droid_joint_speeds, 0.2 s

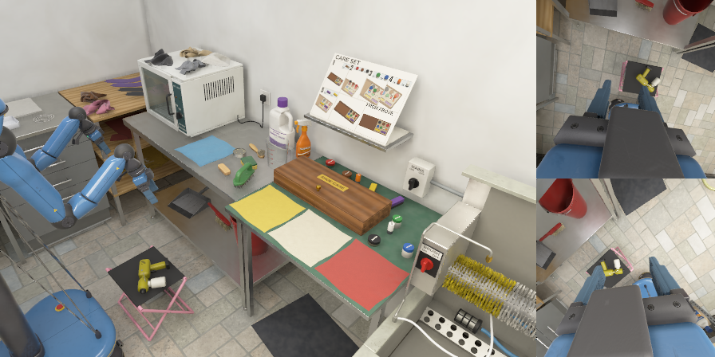R joints 3 11 117 -10 -110 24, 522 -275 994, 29 -18 -94, -53 -85 0, 80. L joints 1 13 116 1 -109 -1, 546 223 1004, 34 -1 -94, 0 -100 0, 50. Torso joints 722. Base. Camera -65 -1543 1949, 59 59 -56, 71 -71 0

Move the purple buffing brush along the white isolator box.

[0.01, 0.00, 0.00, 0.01, 0.00, -0.01, 0.14, -0.01, 0.00, 0.00, -0.01, 0.00, 0.01, 0.46, 0.000, 0.005, -0.081, 0.02]
